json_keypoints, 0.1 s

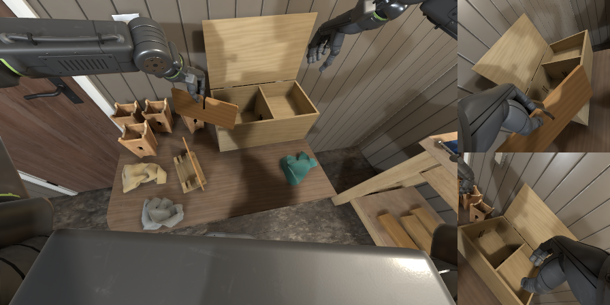R 543 -205 402, 0 0 -100, 92 40 0, 30, tips 13 18 104, 17 61 105, 4 61 105, -11 61 102, -23 63 92. L 522 118 296, 0 0 -100, -92 40 0, 1, tips 14 -31 104, 17 -45 106, 3 -44 104, -10 -41 102, -22 -41 91. Base. Head 3 57. Camera 124 3 611, 54 3 -84, 5 -100 0
{"right": {"points": [543.2, -205.3, 521.7, 520.3, -215.2, 401.6, 566.6, -195.2, 401.8], "thumb": [12.6, 17.9, 104.5], "index": [17.3, 60.8, 105.0], "middle": [3.7, 61.2, 105.2], "ring": [-10.9, 61.2, 102.4], "little": [-23.4, 63.1, 91.6]}, "left": {"points": [521.9, 118.1, 416.5, 512.1, 122.0, 296.5, 531.0, 113.7, 296.4], "thumb": [13.6, -31.0, 103.8], "index": [17.3, -44.9, 106.1], "middle": [3.4, -43.6, 104.4], "ring": [-10.3, -41.1, 101.5], "little": [-22.2, -40.6, 91.3]}, "base": [0.0, 0.0, 0.000], "head": [0.051, 1.002]}

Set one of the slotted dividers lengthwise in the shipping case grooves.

{"right": {"points": [543.2, -205.4, 521.6, 520.4, -215.1, 401.6, 566.5, -195.1, 401.7], "thumb": [12.6, 18.2, 104.4], "ring": [-10.8, 60.8, 102.3], "little": [-24.3, 63.5, 91.8]}, "left": {"points": [551.7, 90.2, 418.8, 541.6, 92.4, 298.8, 561.0, 87.5, 298.8], "thumb": [12.6, -49.0, 96.8], "index": [16.2, -30.5, 100.0], "middle": [3.7, -40.2, 102.8], "ring": [-9.9, -38.5, 100.2], "little": [-22.2, -40.5, 91.3]}}
